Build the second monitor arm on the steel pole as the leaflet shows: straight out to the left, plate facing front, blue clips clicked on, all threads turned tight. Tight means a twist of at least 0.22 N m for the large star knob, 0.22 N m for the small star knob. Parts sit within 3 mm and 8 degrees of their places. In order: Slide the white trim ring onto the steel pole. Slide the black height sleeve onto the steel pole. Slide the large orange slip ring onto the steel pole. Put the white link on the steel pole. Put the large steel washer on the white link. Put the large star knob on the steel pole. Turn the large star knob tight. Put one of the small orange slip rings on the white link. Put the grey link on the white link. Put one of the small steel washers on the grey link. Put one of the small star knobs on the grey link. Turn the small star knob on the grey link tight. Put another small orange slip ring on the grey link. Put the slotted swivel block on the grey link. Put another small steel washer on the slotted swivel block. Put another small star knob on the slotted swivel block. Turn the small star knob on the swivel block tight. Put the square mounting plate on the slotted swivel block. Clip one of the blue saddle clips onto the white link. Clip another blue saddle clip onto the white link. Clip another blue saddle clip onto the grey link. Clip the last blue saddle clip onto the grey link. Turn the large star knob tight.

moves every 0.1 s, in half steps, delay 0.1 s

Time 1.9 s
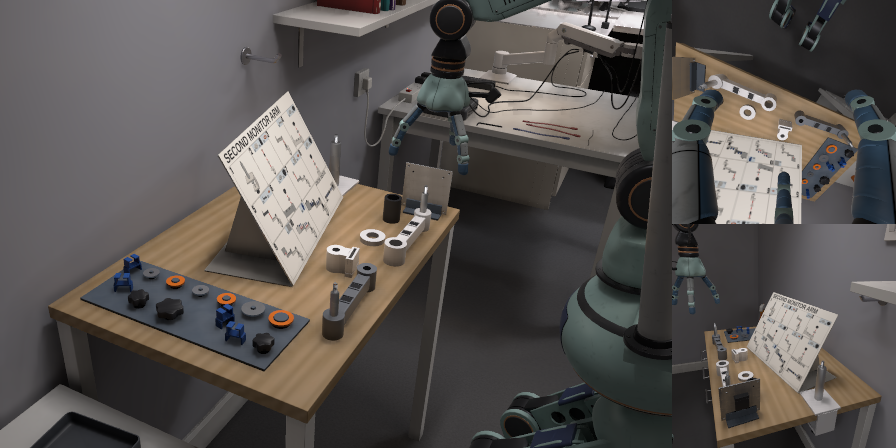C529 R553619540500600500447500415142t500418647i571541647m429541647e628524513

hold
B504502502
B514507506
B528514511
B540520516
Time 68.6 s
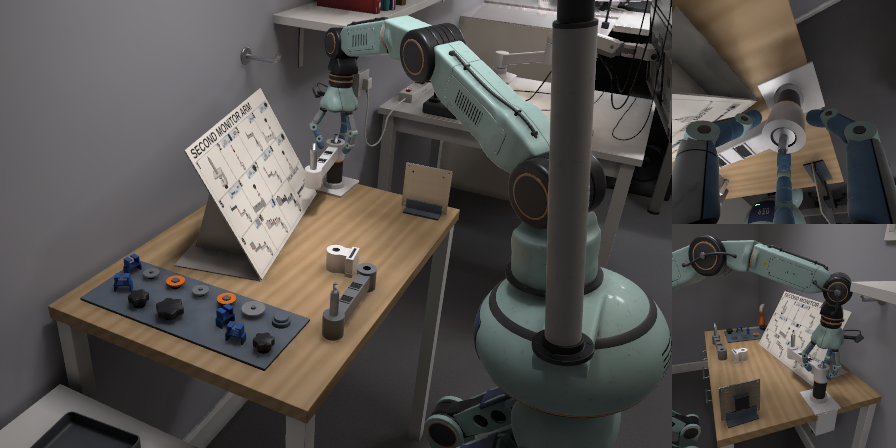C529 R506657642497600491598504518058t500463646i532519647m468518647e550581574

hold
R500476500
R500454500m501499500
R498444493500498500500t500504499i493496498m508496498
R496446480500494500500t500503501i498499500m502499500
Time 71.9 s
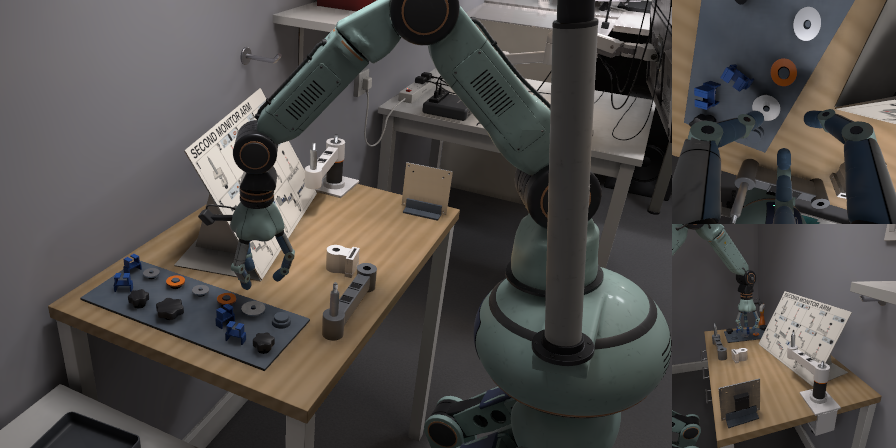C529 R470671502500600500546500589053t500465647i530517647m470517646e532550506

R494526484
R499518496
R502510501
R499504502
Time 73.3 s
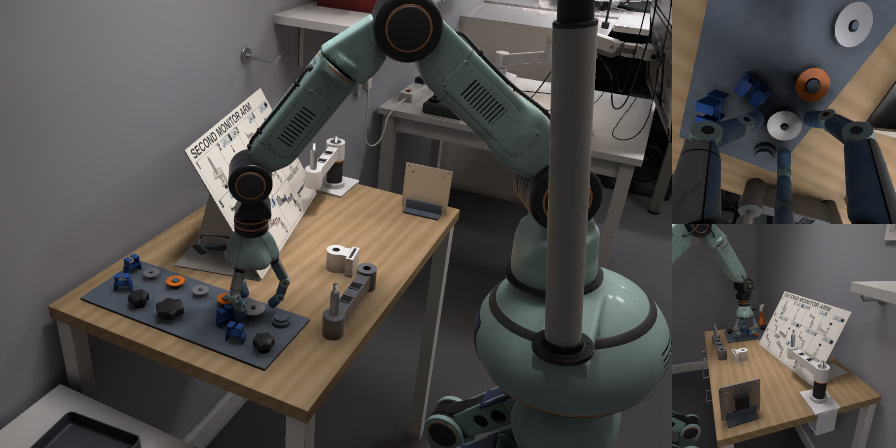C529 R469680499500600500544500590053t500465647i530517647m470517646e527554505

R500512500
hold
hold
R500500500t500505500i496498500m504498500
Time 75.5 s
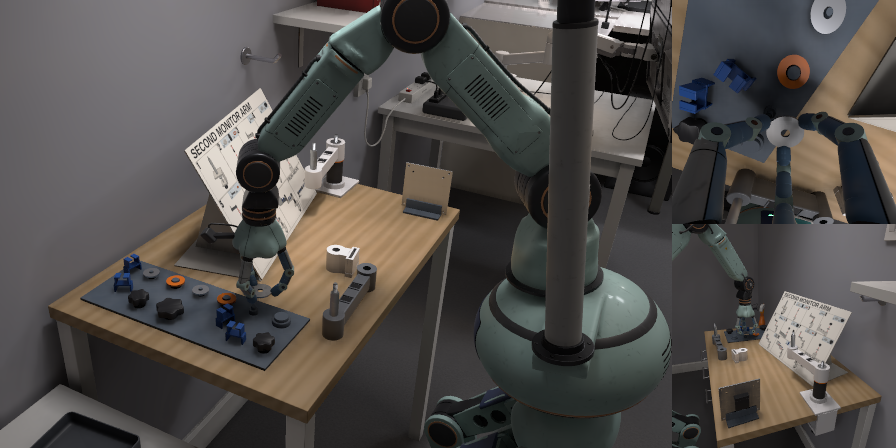C529 R473676506500600500544500590037t500474646i524513647m477513646e532550508

R546466591500500500500i490493495m509497497
R545466595
R545468595i491494496
R543470592t500508497i490494496m509496497
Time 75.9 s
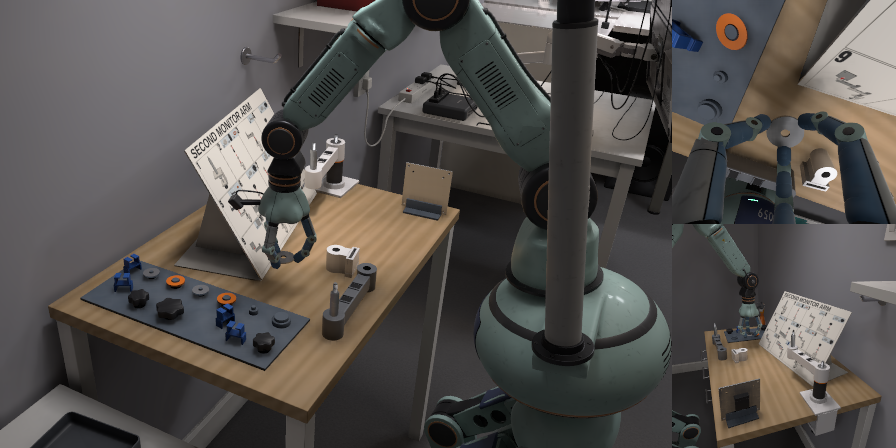C529 R482668526499600500544501590037t500474646i524513646m477514646e542543516

R543470592t500509497i488493495m510495496
R545470593t500510497i487492495m512494496
R545470595
R543472594
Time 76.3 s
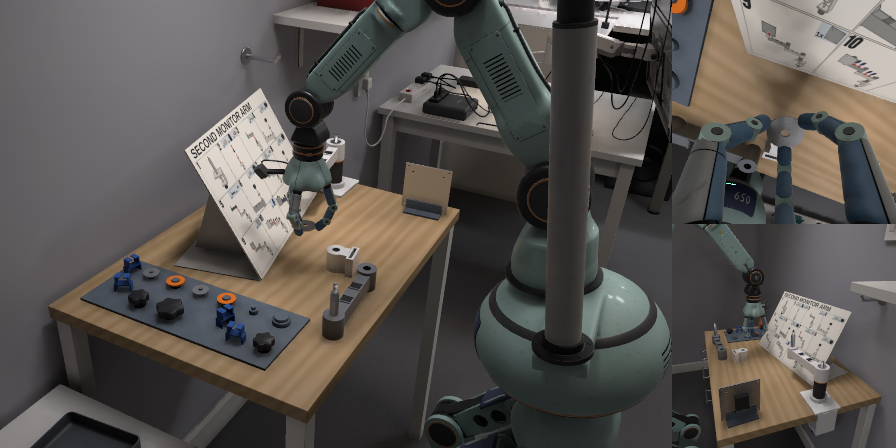C529 R492662546499600500544501590037t500474646i524513646m477514646e550539522

R542474596
R540476596
R533476600t500508497i488493495m509495496
R523480603t500509497i487493495m510494496
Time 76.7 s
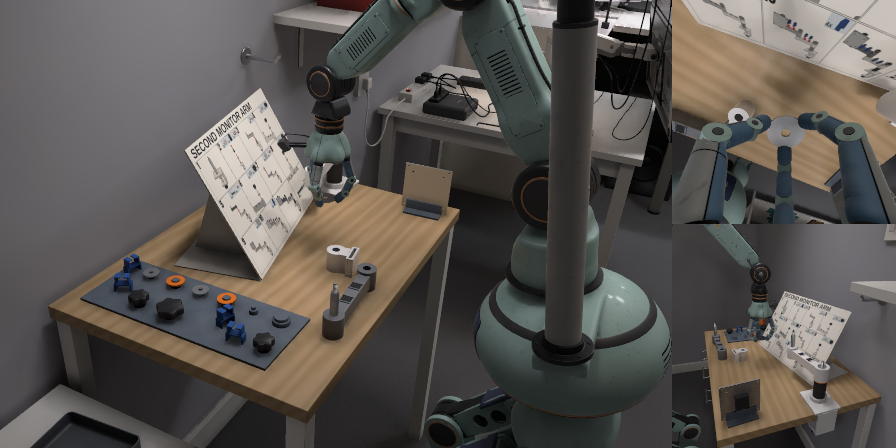C529 R502655570499600500544501590037t500475647i524513647m478514646e556538530

R515482605t500509496i486492494m511494495
R508482607t500508497i488493495m509495496
R504482606t500507498i490494496m508496497
R503484607t500508497i488493495m510496496
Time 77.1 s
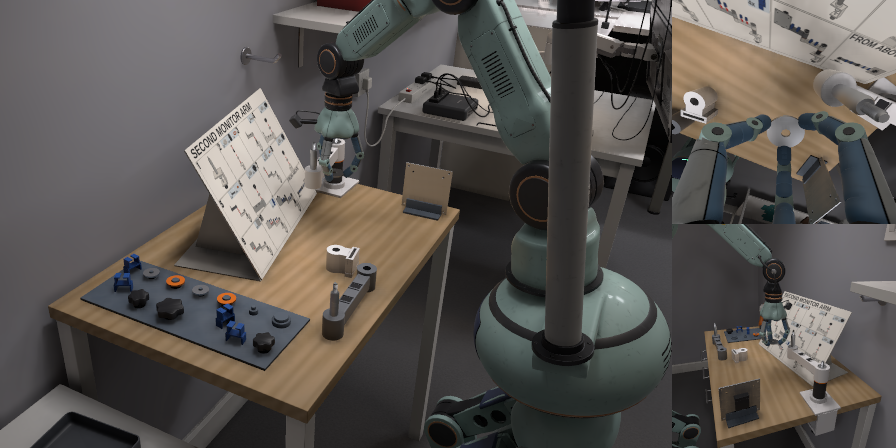C529 R505651590500600500544501590037t500475646i524513647m477513646e555541538

R502484605t500507498i490494496m509497497
R501484607t500507497
R501486607m508496497
R500488606t500508497i488493495m509495496
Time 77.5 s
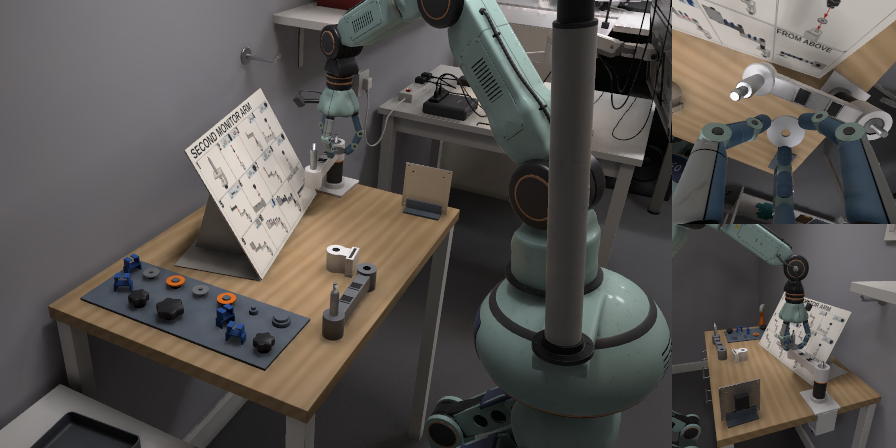C529 R506647613500600500544500590037t500474647i524513647m477514646e553550550

R499488602t500509497i487493495m511494496
R499490596i486492494
R499500573
R499508546
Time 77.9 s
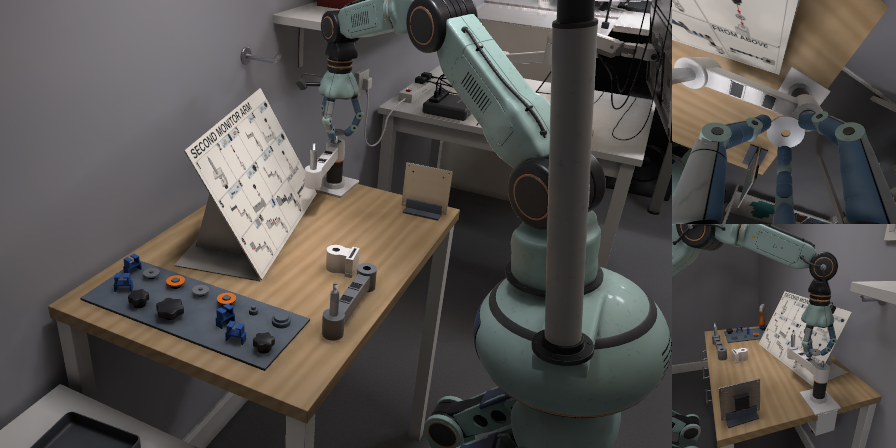C529 R506645636500600499544500590037t500475646i524513647m477514646e551565564

R499512523
R498514508t500506498i490495496m508496497
R498510499
hold
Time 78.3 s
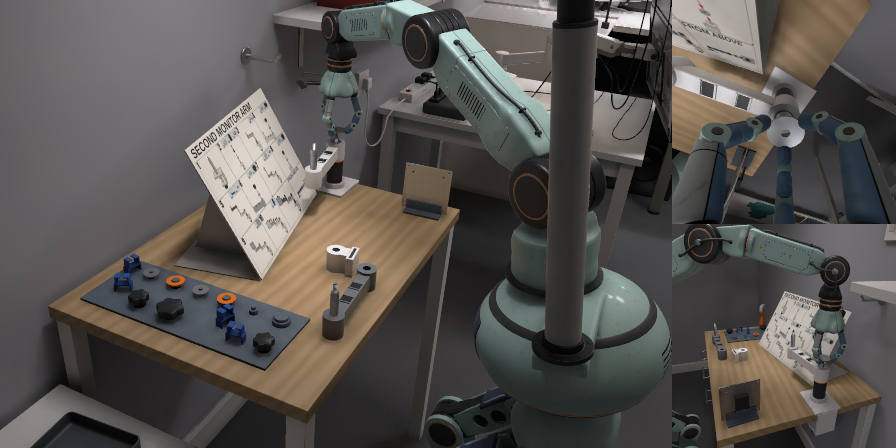C529 R505647642500600500544500590037t500475646i524513646m477514646e550573569

R500500500i490494496
hold
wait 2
R501504498
R501508496
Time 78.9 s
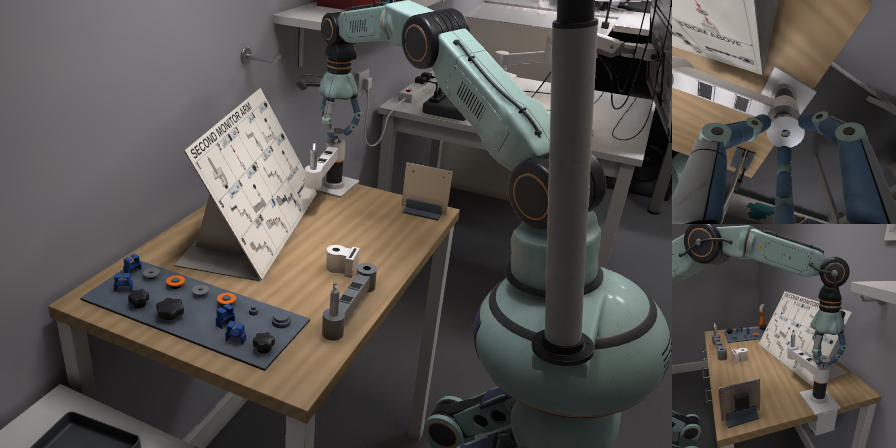C529 R505648642500600500544500590037t500474646i524513646m477514646e550573569

R501510498
R500512500
R500512500
R500512500
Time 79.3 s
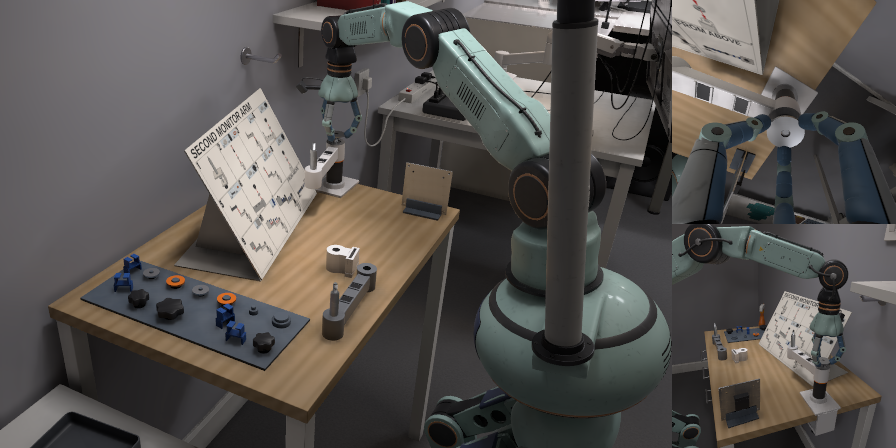C529 R505650642500600500544500590037t500474646i524513646m477514646e550573569

R500512500
R500510500
R500506500
hold
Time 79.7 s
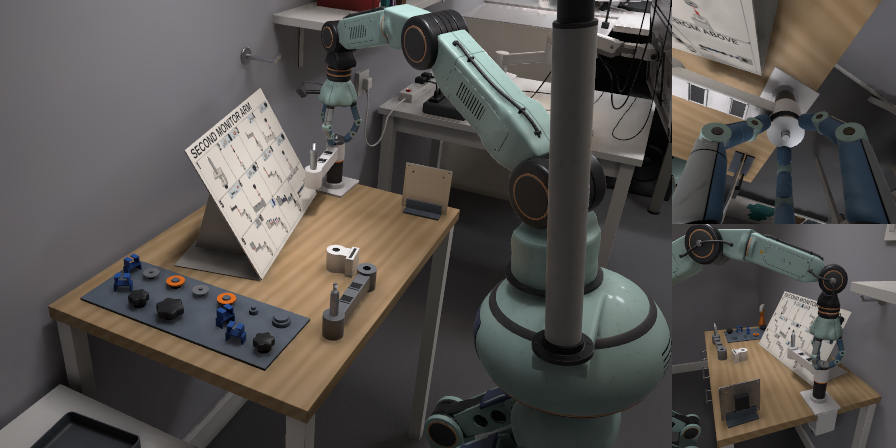C529 R505652642500600500544500590037t500474646i524513646m477514646e550573569

hold
hold
Rt500505498i492496497m506498498
Rt500502499i497498499m502499499
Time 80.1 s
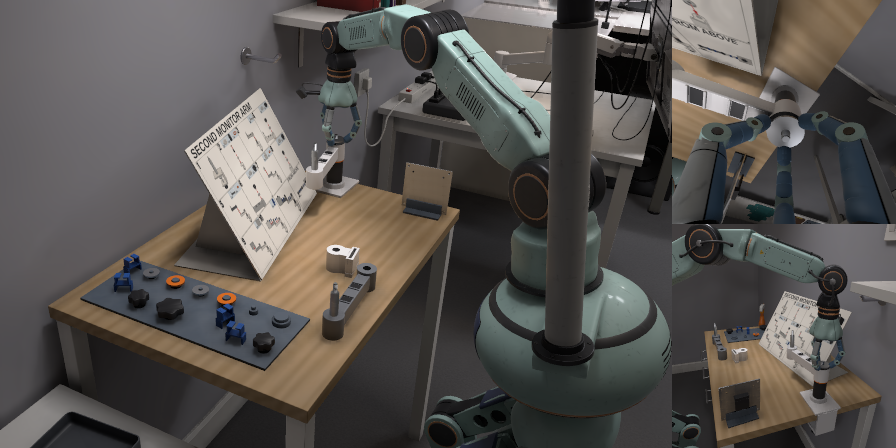C529 R505653642500600500544500590037t500474646i524513646m477514646e550573569

Rt500499500i501501500m499500500
Rt500497500i503502500m497501500
Rt500495500i504502500m496502500
Rt500492500i506503500m494504500
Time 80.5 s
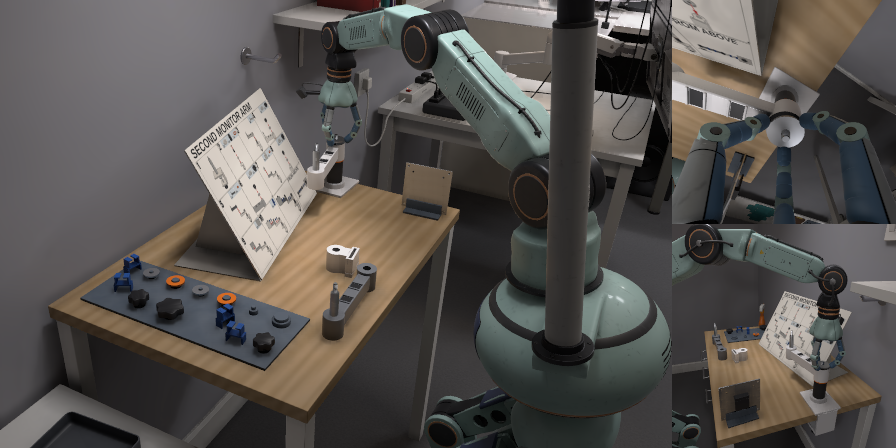C529 R505653642500600500544500590041t500472647i526514647m475514646e550573569

Rt500494500i504502500m496502500
Rt500497500
Ri500501500
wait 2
R501476498500498500500t500499500i501501500m499501500
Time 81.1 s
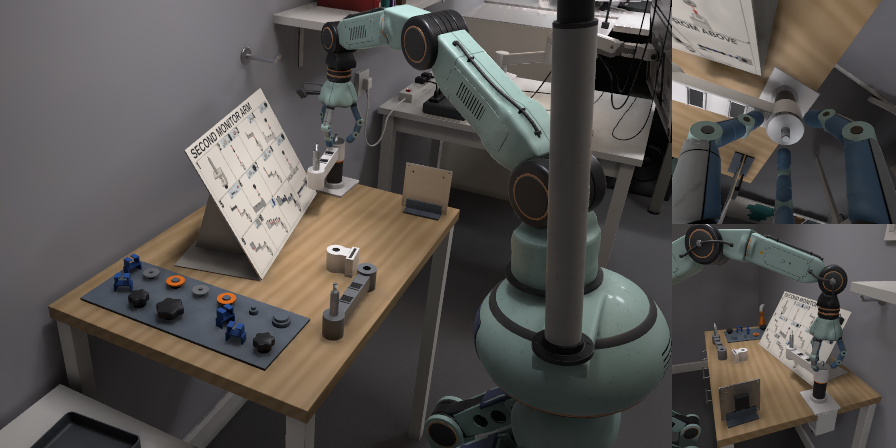C529 R505653642500600500544500590053t500465647i530517647m470517646e550573569

R498454493500494500500
R492444472500478500500m499501500
R480446448500460500500
R472452425500448500500
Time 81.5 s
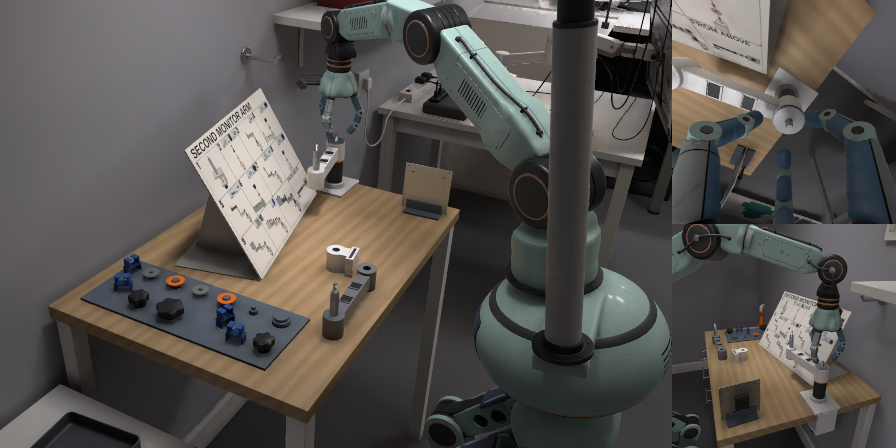C529 R504643638500600500533500594055t500464647i531518647m469518646e550565564

R467460409500442500500
R467470402500442500500
R463478399498440499500
R463484399498440499500
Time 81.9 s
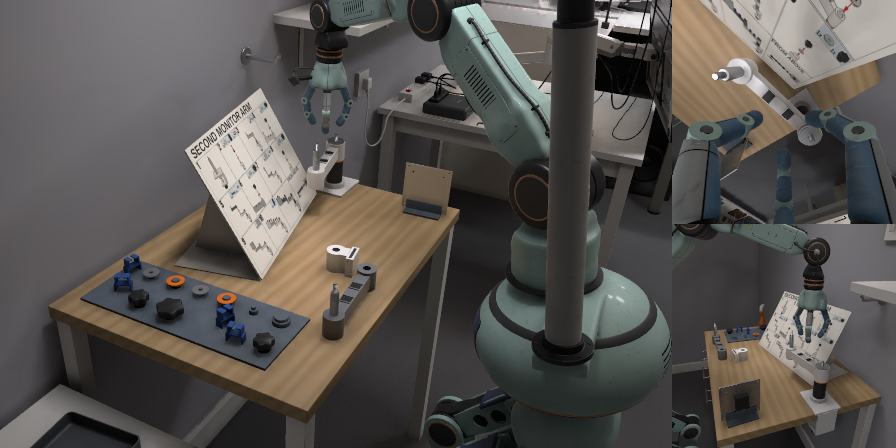C529 R497635618499600501490499599055t500464647i531518647m469518646e550552550

R465490400498442499500
R464494397498442499500
R462500397498440499500
R464506397498440499500
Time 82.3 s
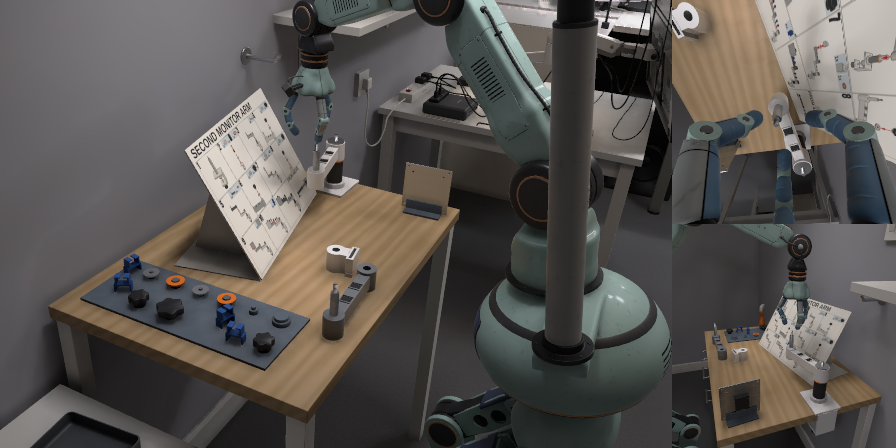C529 R489634595499600501448499585055t500464647i531518647m469518646e550544538

R465510400500442500500
R466510398500442500500
R466512398498442499500
R466514398498442499500
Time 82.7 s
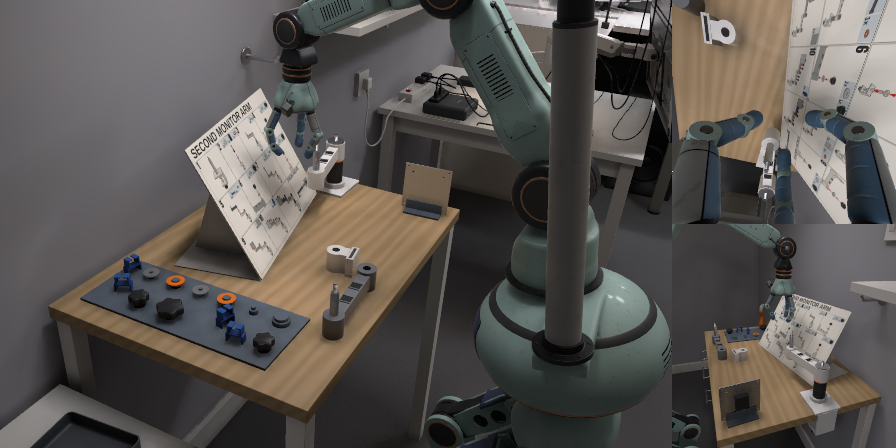C529 R482635576500600501419499558055t500464647i531518647m469518646e550541530

R466514398498440499500
R468514398498442499500
R466516398498442501500
R463518399499440502500
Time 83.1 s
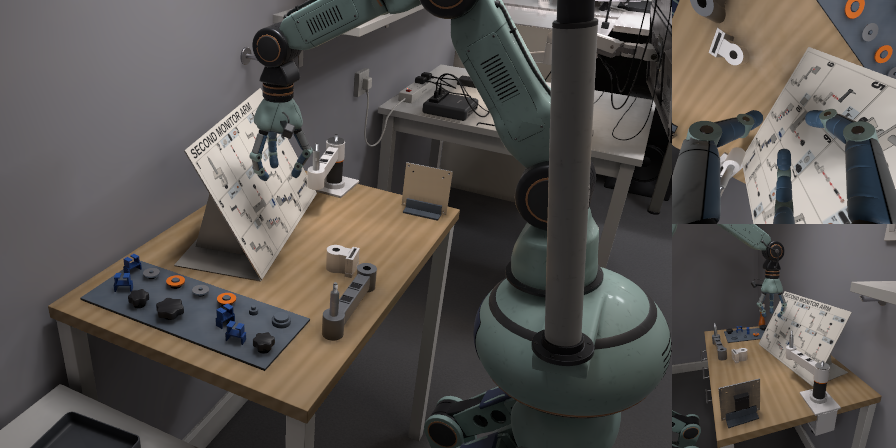C529 R475639553500600501401500517055t500464647i531518647m469518646e548540523

R459520400500440500500
R455526407498442499500
R451532412498442499500
R446538417498442501500
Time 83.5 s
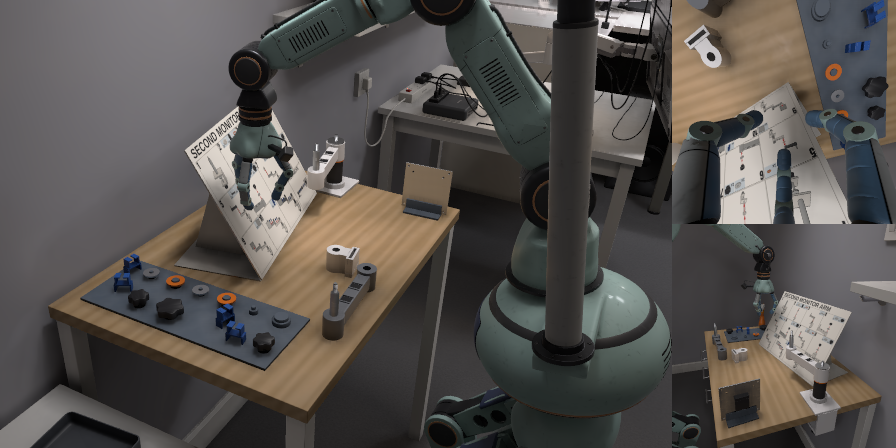C529 R466643531500600501404500472055t500464647i531518647m469518646e542542516

R441544420499440502500
R436548427500442500500
R435550431500442500500
R432554436498442501500
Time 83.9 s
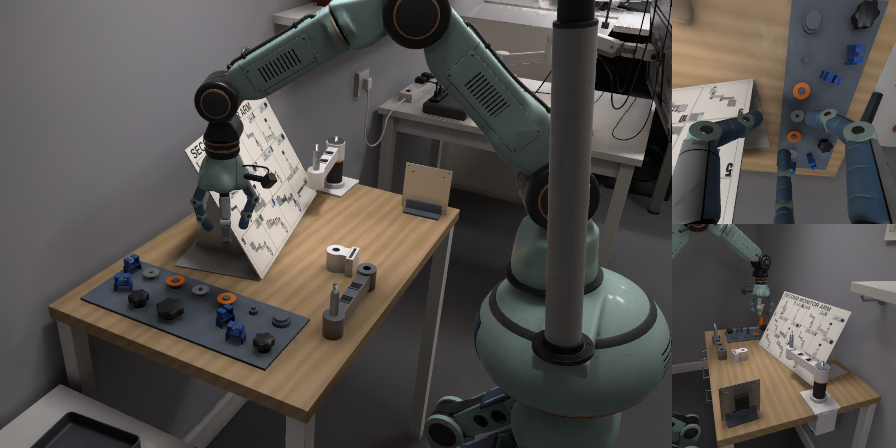C529 R453652514501600501426501433055t500464647i531518647m469518646e530551510

R432556440498442501500
R435558445499444502500
R438556450499448502500
R454546465499460502500
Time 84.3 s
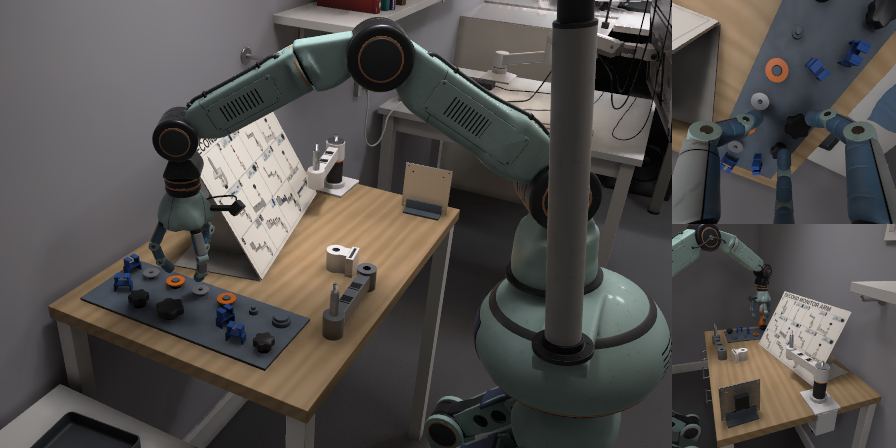C529 R439664500501600500463501407055t500464647i531518647m469518646e517567504

R471540479499474502500
R486528492499488502500
R495520496
R500510500
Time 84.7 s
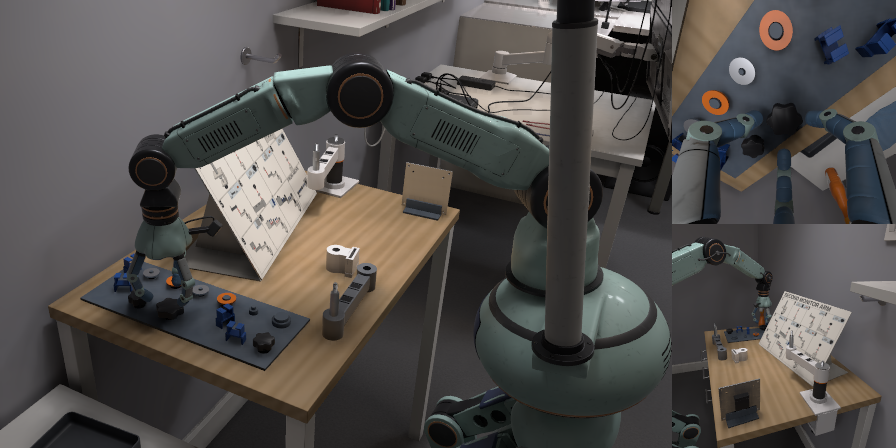C529 R431673495501600501484501401055t500464647i531518647m469518646e511579501

hold
R499500502
hold
hold
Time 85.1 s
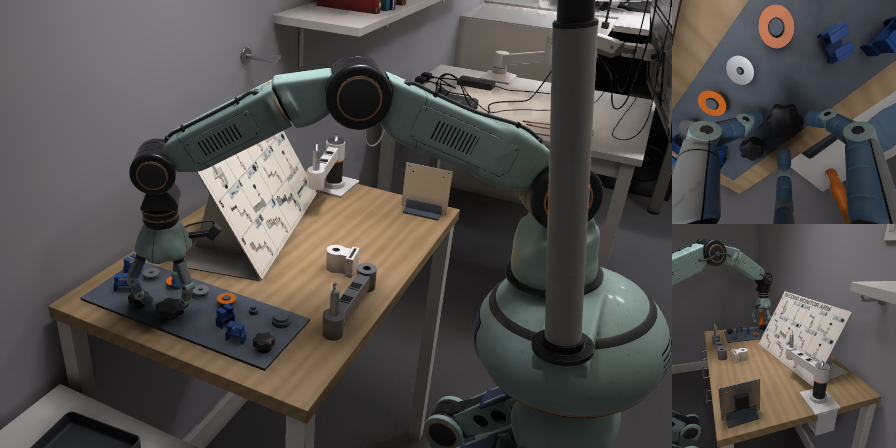C529 R431674495500600500483500401055t500464647i531518647m469518646e511579501

hold
R500510500499500502500
R502520499499498502500
R502524499
R500520500
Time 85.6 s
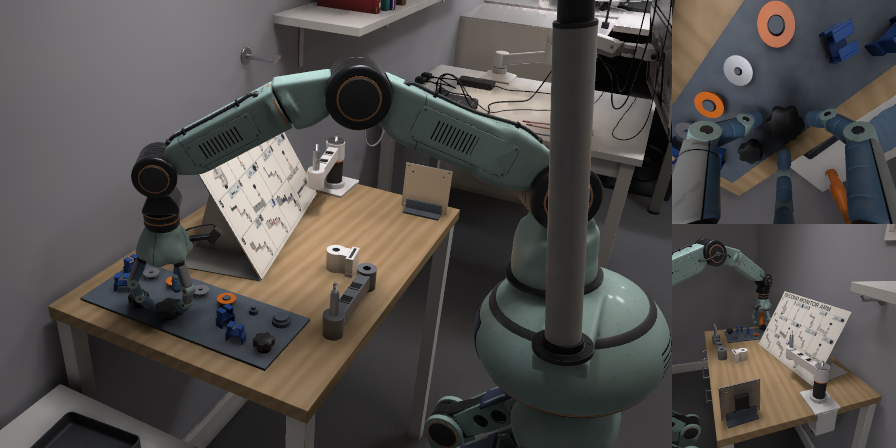C529 R432677495500600500484500401055t500464647i531518647m469518646e511580501

R500518500
R500514500
hold
hold
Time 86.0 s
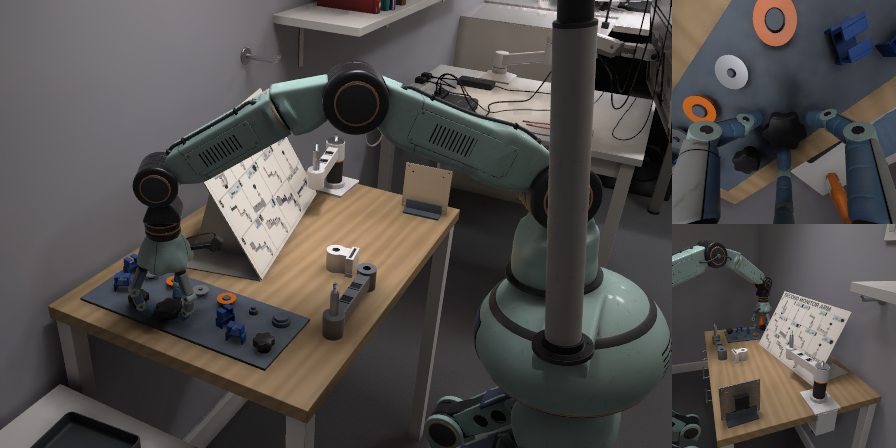C529 R432681494499600500484500401055t500464647i531518647m469518646e510582501

Rt500505500i496497500m504498500
hold
Rt500505500i496497500m504498500
Rt500505500i495497500m504498500
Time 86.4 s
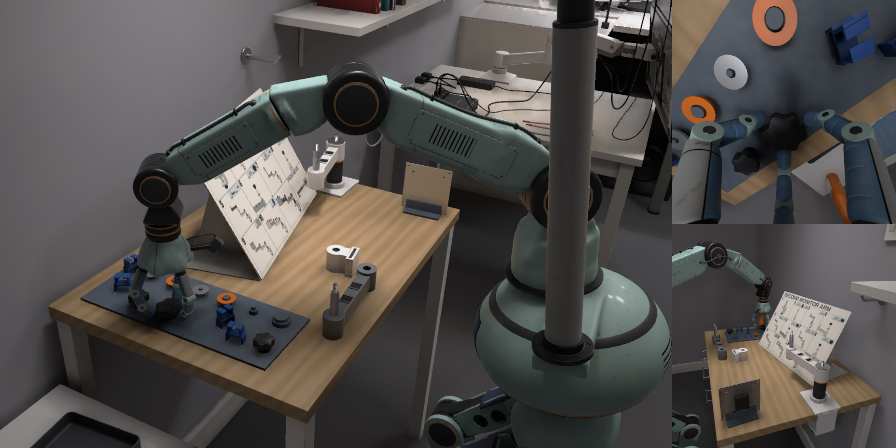C529 R432681494499600500484500401049t500468647i529516647m472517646e510582501

Rt500505499i494497498m505497499
Rt500515494i481489491m518489492
Rt500525488i469482482m530482483
Rt500527486i467480479m534481479
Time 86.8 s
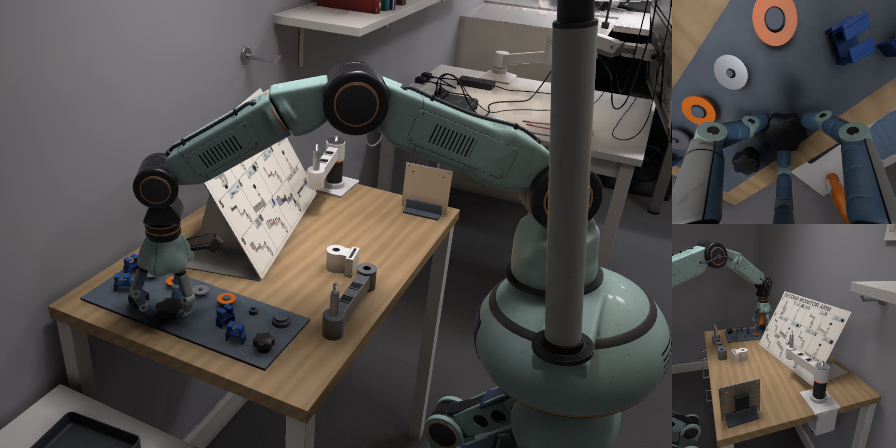C529 R432681494499600500484500401044t500471646i526515646m473515646e510582501

Rt500526487i467481480
Rt500525488
Rm533480480
Rt500524489i466483480
hold
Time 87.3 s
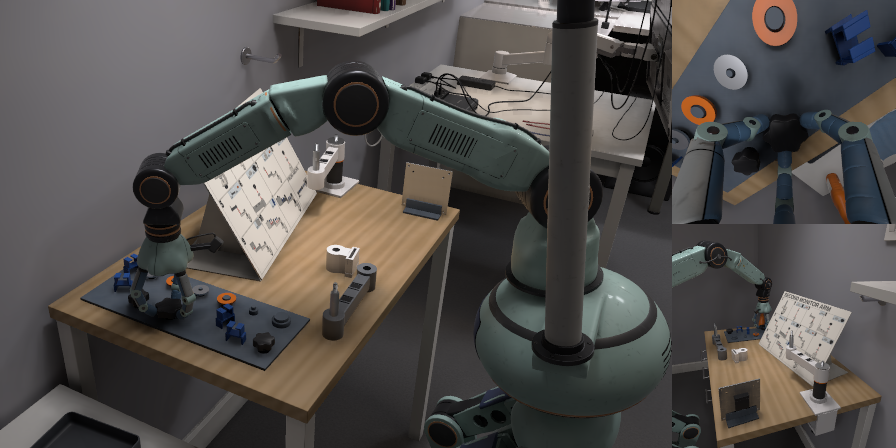C529 R432681494499600500484500401043t500473645i526514646m474516646e510582501

R500498500
R503482503
R510466507500498500500
R531458522500496500500
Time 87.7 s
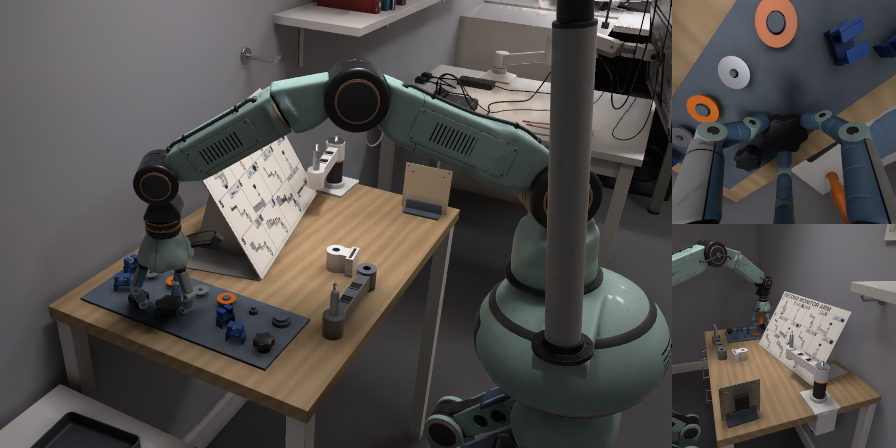C529 R433677495499600500485500401043t500473645i526515646m474516646e511578501

R549452538500494500500
R564450551500492500500
R572450559501490498500
R573452564501490498500
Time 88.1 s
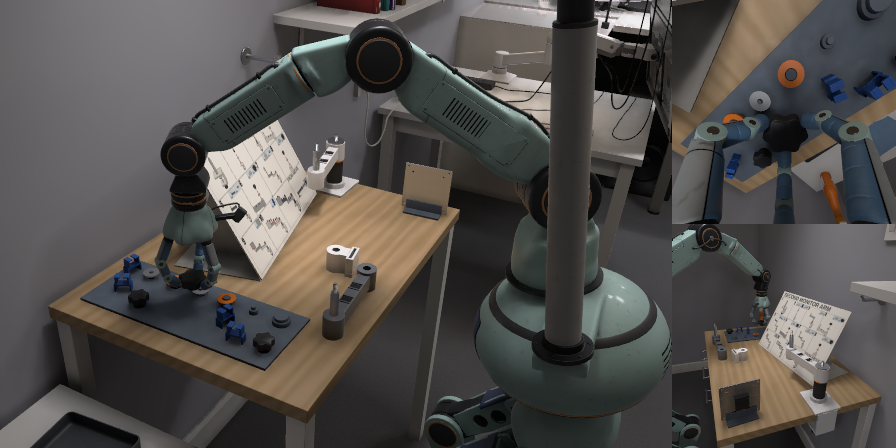C529 R444668504499600500490500401043t500473645i526515646m474516646e518566505

R570454567501492498500i466484480
R566458574501492498500
R564462580501490498500
R558466584501490498500
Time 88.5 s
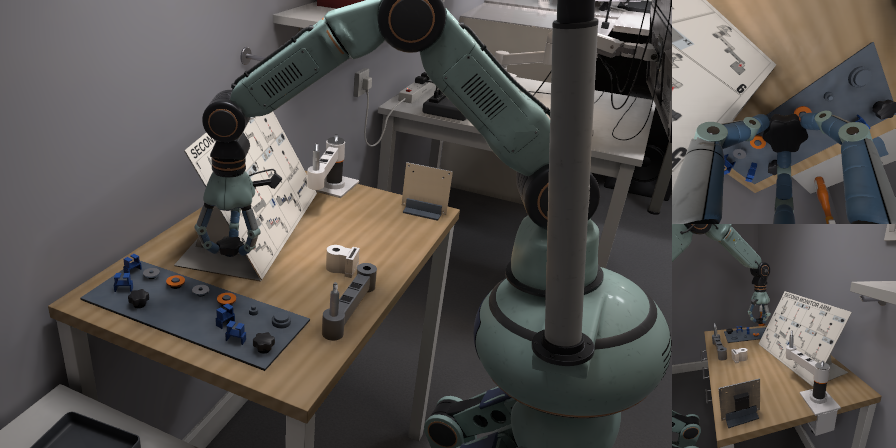C529 R459659519499600500496500400043t500473645i526515646m473516646e531551512

R555470589501492498500
R550476592501492498500
R547478593501490498500
R545480595501490498500m535481479
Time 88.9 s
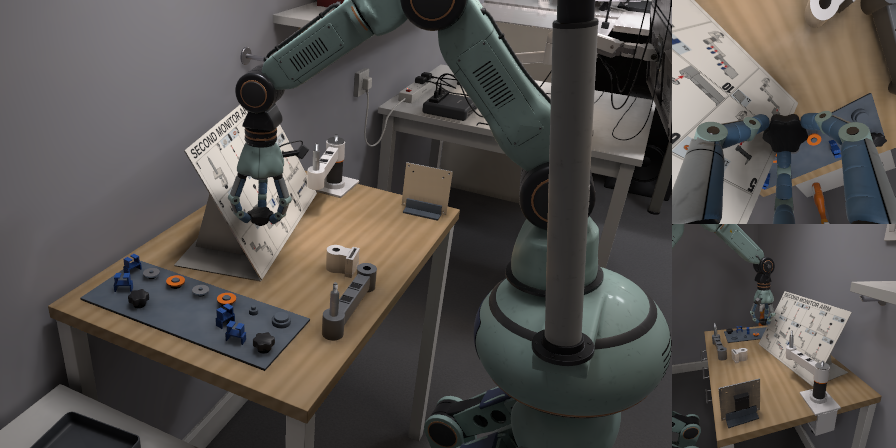C529 R470653539499600500503500400043t500473645i526515646m473515646e541544519

R547480595501492498500
R552478591501492498500
R555474588502490501500
R558470584502490501500
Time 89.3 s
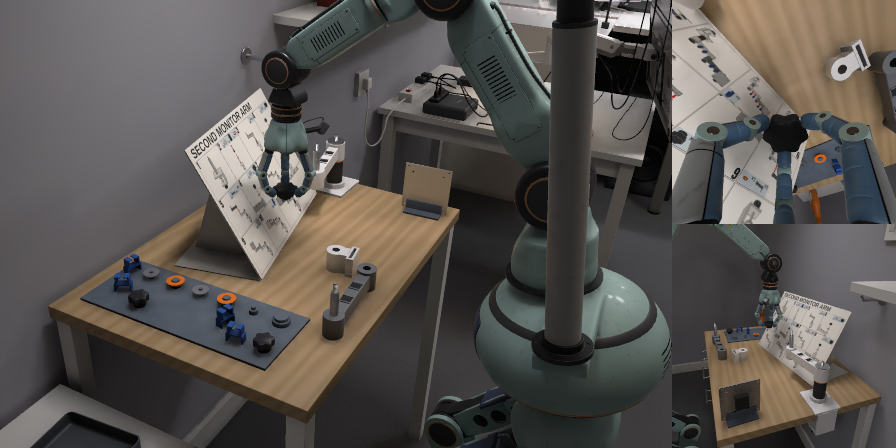C529 R481648559500600500510500401043t500473645i526515646m473516646e547541525

R561470583501492498500
R558472584501492498500
R555474589502490499500
R547478593502490499500
